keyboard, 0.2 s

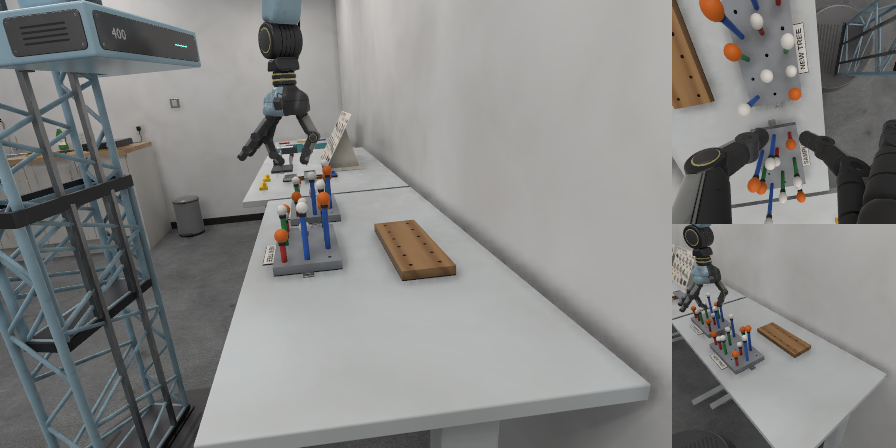R -128 149 1013, -2 100 1, -99 -2 14, 40, tips 0 -33 176, 30 124 158, 0 31 178, -30 125 157. Camera 364, -3 32 95, 100 8 0

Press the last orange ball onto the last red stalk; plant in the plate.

> d12 r31 w15
